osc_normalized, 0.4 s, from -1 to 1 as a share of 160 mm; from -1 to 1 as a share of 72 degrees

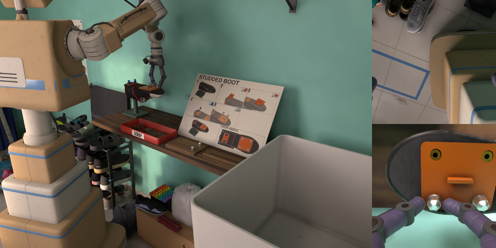R 461 -349 942, 0 0 -100, 45 89 0, 19, tips 0 -18 146, 0 17 146. L 272 218 727, 0 0 -100, 0 -100 0, 126, tips 0 75 146, 0 -74 147. Base. Camera -911 -860 1269, 91 24 -35, 25 -97 0

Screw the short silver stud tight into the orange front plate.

[-0.003, 0.004, -0.001, 0.001, 0.001, 0.687, 0.70, 0.000, 0.000, 0.000, 0.000, 0.000, 0.000, 0.000, 0.000, 0.000, 0.000, 0.000, 0.000, -1.00, 0.000, 0.000, 0.000, 0.000, 0.000, 0.000, 0.000, 0.000, 0.000]
